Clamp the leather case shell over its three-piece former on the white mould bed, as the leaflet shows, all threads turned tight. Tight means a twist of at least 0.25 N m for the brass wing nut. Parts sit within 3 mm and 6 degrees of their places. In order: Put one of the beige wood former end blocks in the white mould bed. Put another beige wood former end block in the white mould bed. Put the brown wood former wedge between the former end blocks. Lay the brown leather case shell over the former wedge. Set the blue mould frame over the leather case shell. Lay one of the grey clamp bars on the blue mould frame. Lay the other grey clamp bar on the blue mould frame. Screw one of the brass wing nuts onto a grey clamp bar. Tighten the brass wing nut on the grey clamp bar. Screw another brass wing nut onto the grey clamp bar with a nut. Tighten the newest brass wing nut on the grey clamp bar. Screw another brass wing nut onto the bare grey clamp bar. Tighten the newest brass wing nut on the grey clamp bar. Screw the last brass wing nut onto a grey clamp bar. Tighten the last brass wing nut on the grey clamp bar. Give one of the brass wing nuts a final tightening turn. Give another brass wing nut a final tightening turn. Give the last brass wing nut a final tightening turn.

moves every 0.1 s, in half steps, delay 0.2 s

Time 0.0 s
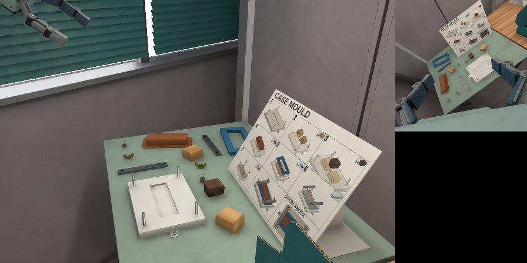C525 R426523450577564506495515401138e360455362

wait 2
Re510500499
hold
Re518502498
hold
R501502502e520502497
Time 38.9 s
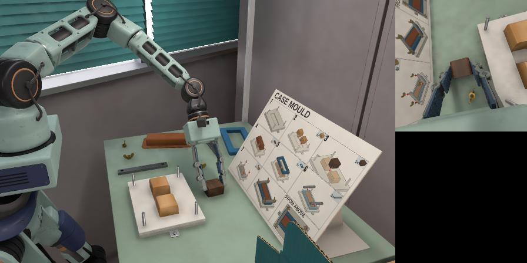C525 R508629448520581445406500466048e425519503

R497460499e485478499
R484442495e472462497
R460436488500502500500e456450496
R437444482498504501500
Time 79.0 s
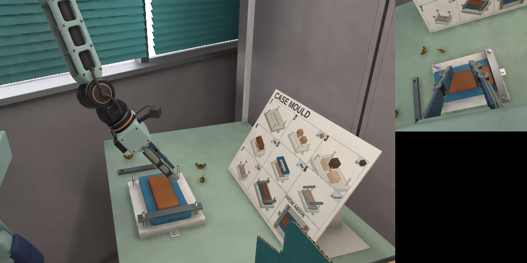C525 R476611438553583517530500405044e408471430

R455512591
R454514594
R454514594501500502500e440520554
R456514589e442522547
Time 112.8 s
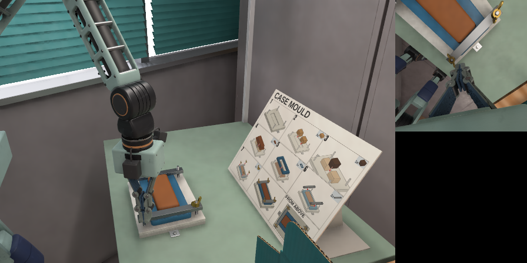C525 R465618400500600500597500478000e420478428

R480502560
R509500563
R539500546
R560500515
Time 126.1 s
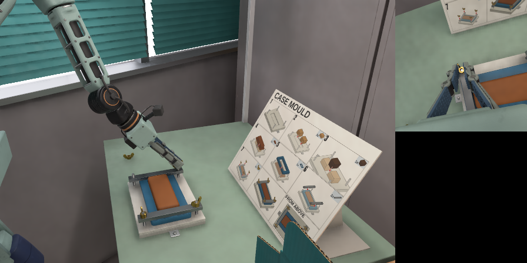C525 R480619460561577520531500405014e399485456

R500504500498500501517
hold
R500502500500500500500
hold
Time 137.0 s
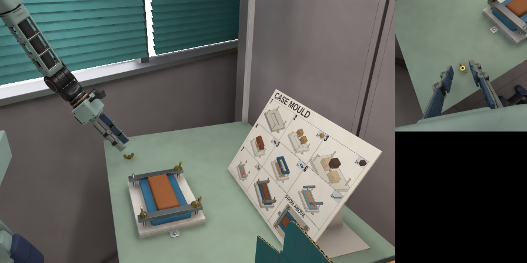C525 R431622499562579498498499400043e364489466

hold
R506514500
R511530501
R515536501
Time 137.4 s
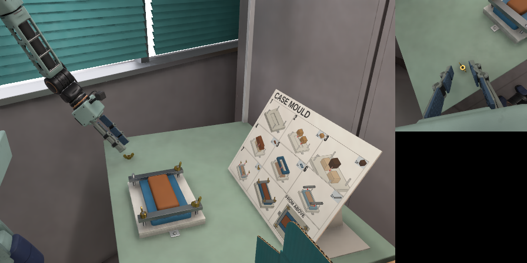C525 R431622499562579499498500400043e364489467

R515532499
R512526498
R508520499
R502512499
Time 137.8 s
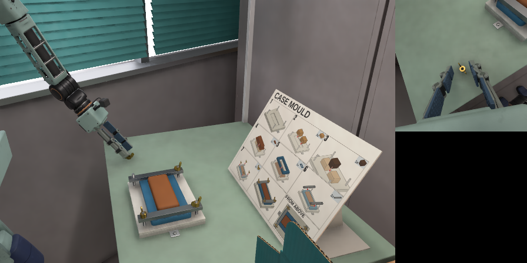C525 R434629499562579498498500400043e364496471

hold
hold
hold
R502500499500500500460
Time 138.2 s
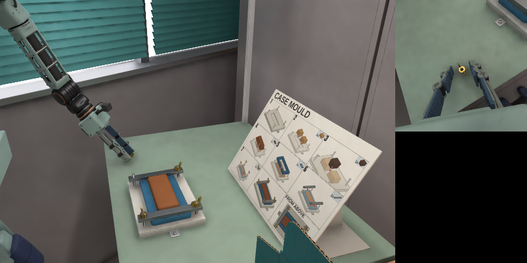C525 R435631499562579499498500400043e364497472

R500500500500500500460
R500500500500500500460
R500500500500500500466
hold
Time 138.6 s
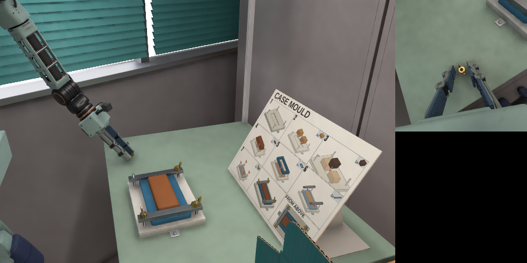C525 R435632499561579499498500400027e364497472

hold
hold
hold
R500496500
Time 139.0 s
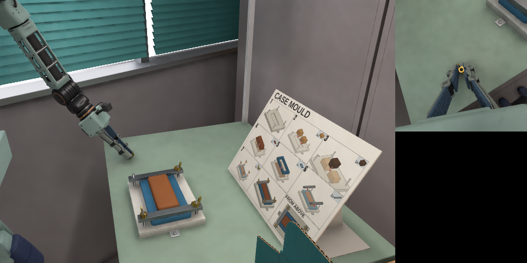C525 R435631499561579499498500400014e364497472

R500474500
R501452496500502500500
R504442482500512500500
R507444466500524500500
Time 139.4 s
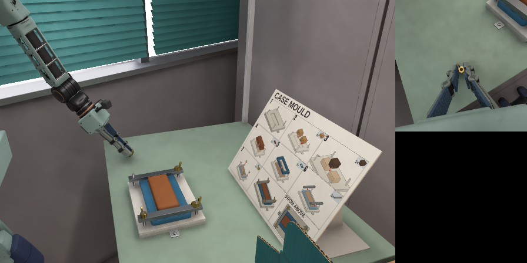C525 R435628499562579499498500400014e364495471

R510452450500530500500
R513462439500534500500
R515470432498534501500
R515478427498536501500
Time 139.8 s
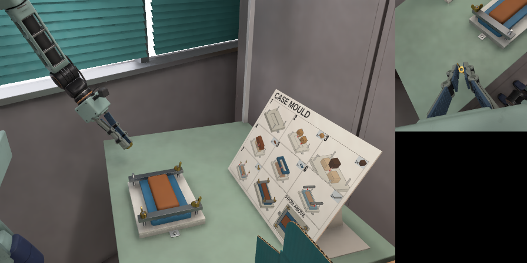C525 R436616490560579489481501402014e369485463

R515484427500536500500
R515486427500534500500
R515488427498534501500
R516494429498534501500e518494492
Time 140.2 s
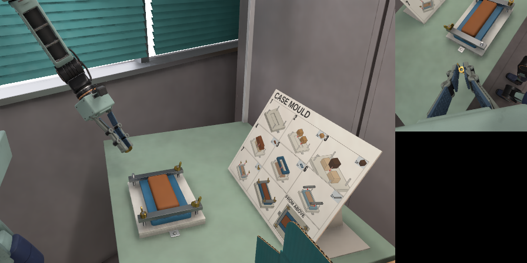C525 R439612474555579473456501410014e374480458

R515500438500530500500
R512506449500524500500
R513516464498514501500
R511524477498506501500
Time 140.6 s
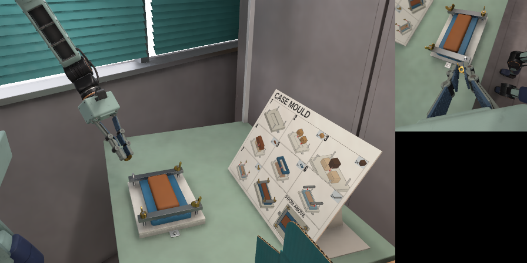C525 R443611460547579461436500423014e379478456

R507518489
hold
hold
hold
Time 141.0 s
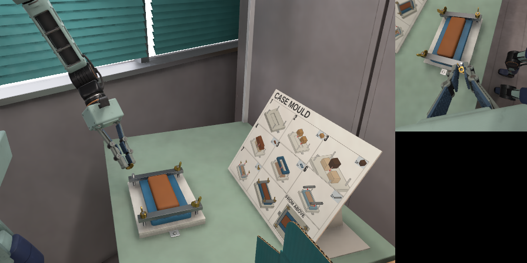C525 R445614456545579458433499426014e382481458

R509502490502500499500
R519504481
R518504479
R513506487
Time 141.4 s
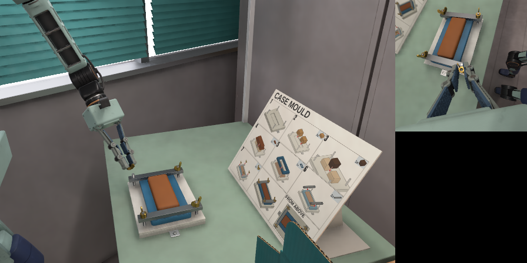C525 R447615453545579459432500426014e382481458

R506506494
R504508499
R500510500
R500512500
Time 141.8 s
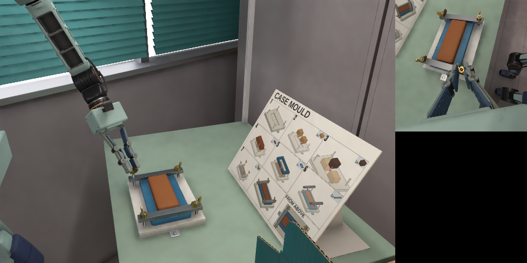C525 R448616452545579459433500426014e383482459

R500512500
R500512500
hold
hold
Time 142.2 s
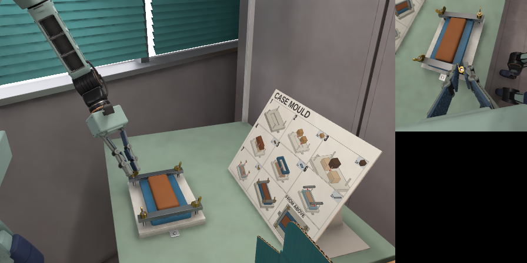C525 R448619452545579459433500426014e384484460

R500504500500500500517
hold
hold
hold
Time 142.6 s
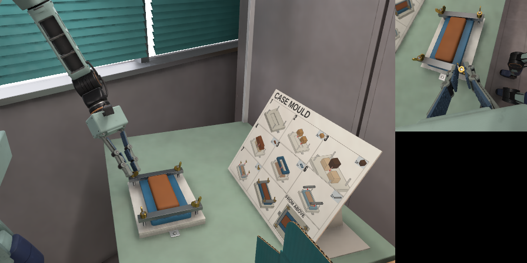C525 R448619452546579459433500426021e383484461

R500500500503500501500
R500494500510500511500
R502488499518500521500
R503484497524500526500
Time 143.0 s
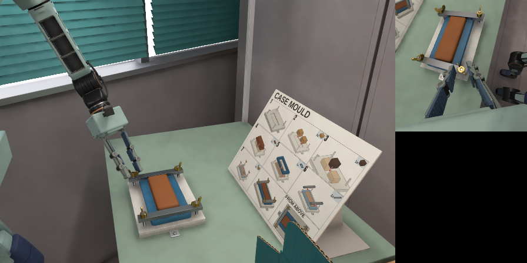C525 R448619452544580460433501426031e384484460

R501484497524500528500
R501486497524500526500
R502486495524500526500
R500486487524500526500
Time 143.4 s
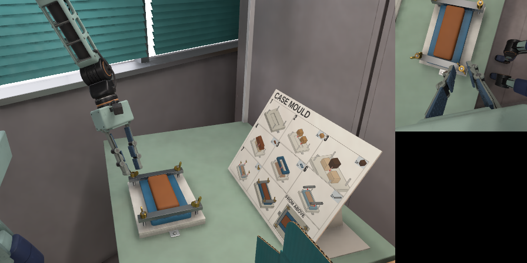C525 R448616451526594477432500426031e398472441

R497488478524500526500
R493494468524498526500
R492498465524498526500
R496500476514500516500
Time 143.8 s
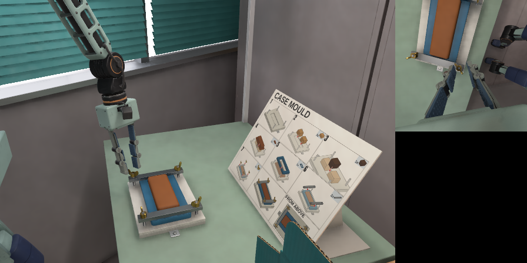C525 R448613448510599491433501426031e405468427

hold
R496500501501500502500
hold
hold
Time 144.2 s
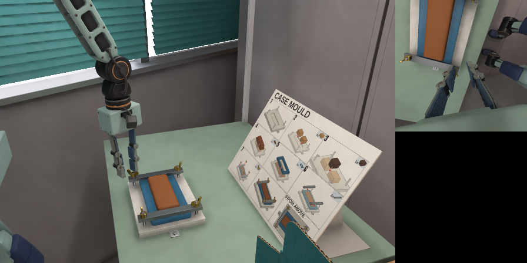C525 R447613444501600500433501426031e412468415

hold
hold
R500502500500500500469
hold
R500500500
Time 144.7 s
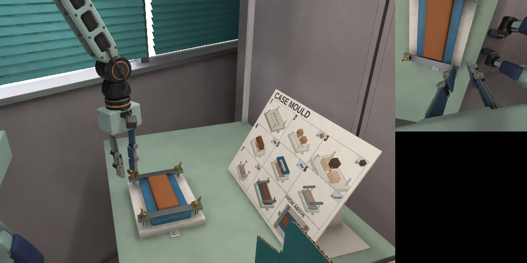C525 R447613444501600501433501426031e412468414

hold
hold
hold
R499506503
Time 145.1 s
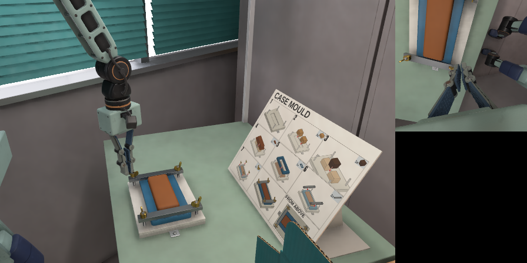C525 R447613444501600501433501426000e412468414

R497518503498500501500
R497524503
R499520503
R489514510
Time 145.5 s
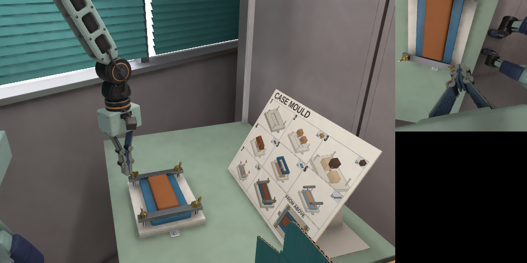C525 R446616444500600500433500426000e414469416

R467508528
R472504548500502500500
R500500557
R532500550
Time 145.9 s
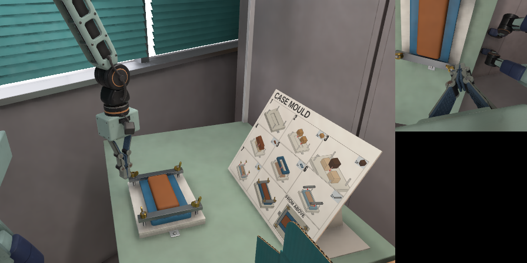C525 R442618449500600500433500426000e413470421

R552500535
R562500508
R559500474
R538500449
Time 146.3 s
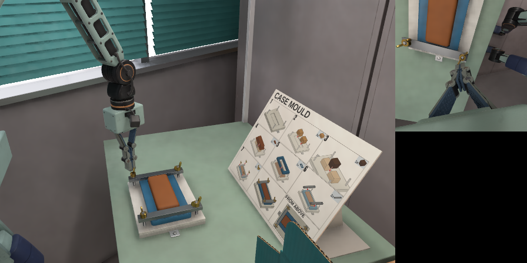C525 R448618458500600499432499427000e416473424

R504500437
R469500445
R447500461
R437502488
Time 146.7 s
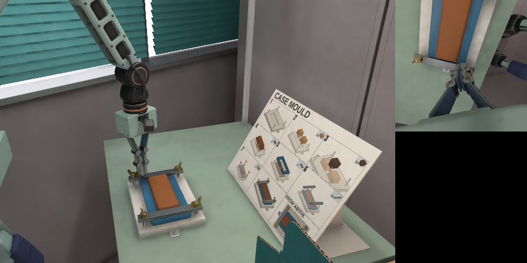C525 R455618448500600500432500427000e419473417

R440500523
R461502547
R495500561e496510537
R530500557e512518530
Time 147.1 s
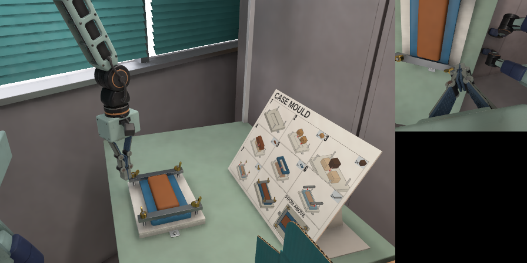C525 R444619446500600500432500427000e414470418

R553500543e526522514
R562500515e530520496
R559502475e529512480
R540500450e517500471
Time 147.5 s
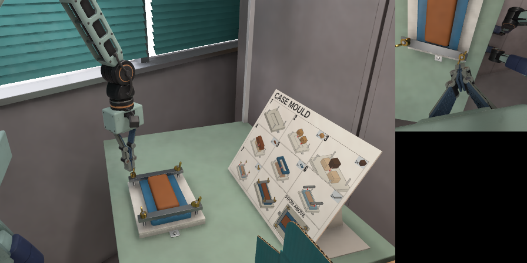C525 R449619458500600499432499427000e417474424

R508500438
R472500442
R449500456
R440502485
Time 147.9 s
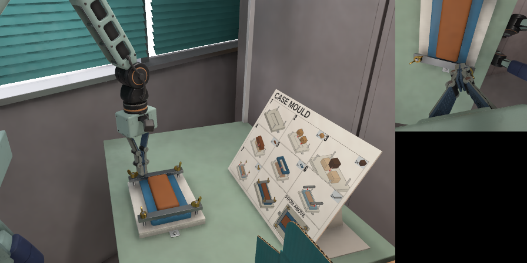C525 R455619450500600500432500427000e420474419

R442500522
R459502548
R490500563
R525500559
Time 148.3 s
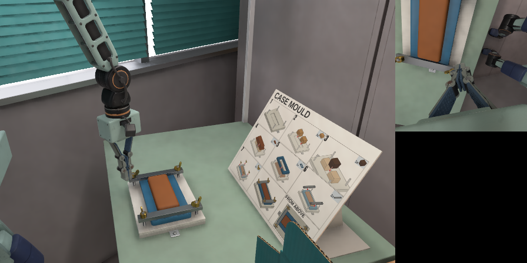C525 R444619446500600500432500427000e414470419

R550500546
R562500519
R559502480
R541500452
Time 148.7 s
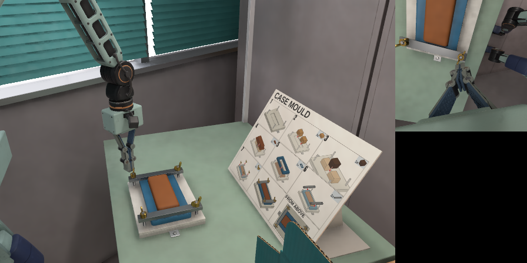C525 R447619458500600499432499427000e416473425

R515500438
R480500441
R454500452
R439502476
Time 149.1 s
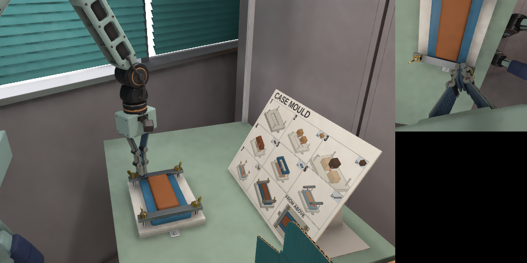C525 R455619450500600500432500427000e420474419

R442500516
R459500546
R483500563
R519500561e507516532
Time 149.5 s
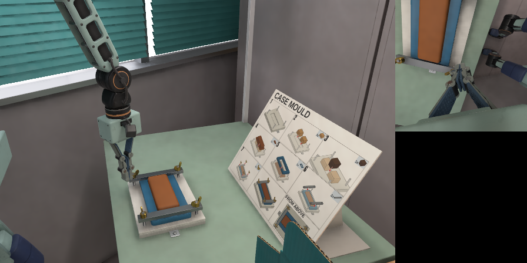C525 R445619445501600500432501427000e415470418

R545502550e520522523
R558500522e527520504
R558500484e528514484
R544500455e521504469
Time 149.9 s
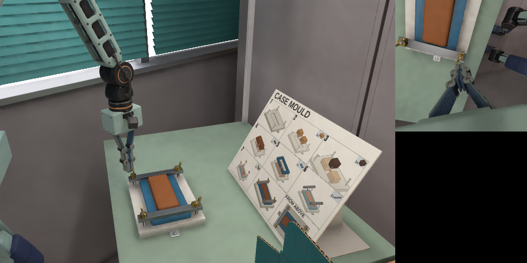C525 R447619457500600499432500426000e416473425

R520500440e507492466
R486500439e492484471
R457500449
R442502473
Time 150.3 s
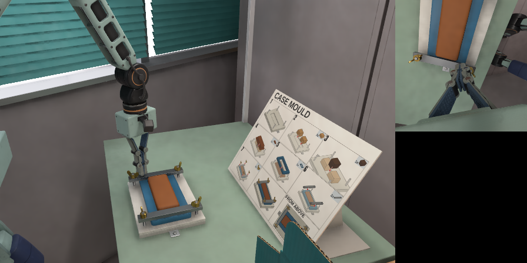C525 R455619449500600500432500427000e419473418

R444500515
R458498531
R476496521
R493486504
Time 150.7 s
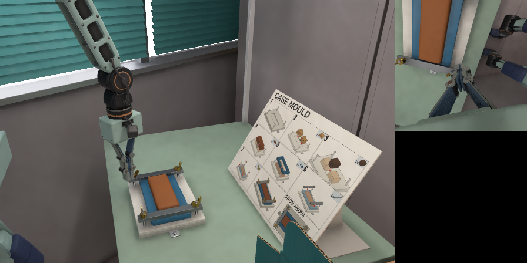C525 R445619446501600500432500427000e414470420

R499474498
R500474500
R500486500
hold
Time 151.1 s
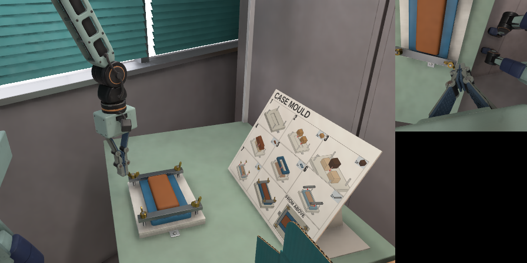C525 R443616448500600500432500427000e412469419

hold
hold
R506500504500492500540
R511500507500484500540
